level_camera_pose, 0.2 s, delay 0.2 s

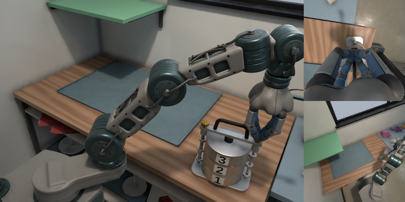R 312 462 552, 1 100 0, -95 1 -32, 2, tips 0 -10 157, 10 0 159, 0 11 158, -9 0 157. Base. Camera 667, 1 55 84, 100 -2 0
R578616388501600500405501468002t500500500i500500500m500500500r500500500 B500500500

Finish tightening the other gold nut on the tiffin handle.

R578614388500600500405500469014t500489499i509500497m500509498r489500499
